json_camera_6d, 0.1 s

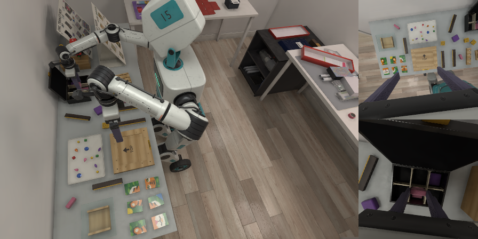R -665 -232 1295, -10 52 85, -26 -84 48, 54. L -247 18 776, -10 51 85, -28 -84 47, 128. Base. Camera 1121, 10 -51 -85
{"right": {"position": [-0.665, -0.232, 1.295], "rotation": [-0.960, 0.171, -0.222, -0.260, -0.839, 0.478], "gripper": 0.054}, "left": {"position": [-0.247, 0.018, 0.776], "rotation": [-0.954, 0.193, -0.231, -0.283, -0.836, 0.470], "gripper": 0.128}, "base": [0.000, 0.000, 0.000]}

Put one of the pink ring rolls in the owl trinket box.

{"right": {"position": [-0.667, -0.225, 1.306], "rotation": [-0.960, 0.170, -0.223, -0.260, -0.839, 0.478], "gripper": 0.047}, "left": {"position": [-0.247, 0.018, 0.776], "rotation": [-0.954, 0.193, -0.231, -0.283, -0.836, 0.470], "gripper": 0.128}, "base": [0.000, 0.000, 0.000]}
